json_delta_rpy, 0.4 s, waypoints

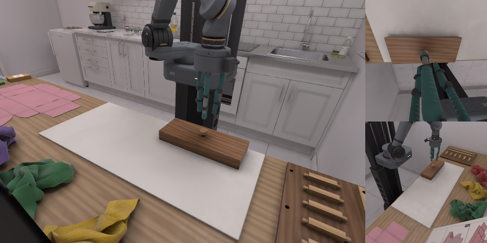R 356 233 147, -1 1 -100, 68 -73 -1, 43. Camera 901 440 437, -76 -41 -50, -49 87 4

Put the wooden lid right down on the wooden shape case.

{"arm": {"position": {"x": 0.2, "y": -0.2, "z": 28.7}, "rotation": {"roll": -0.4, "pitch": 0.1, "yaw": 0.0}}}
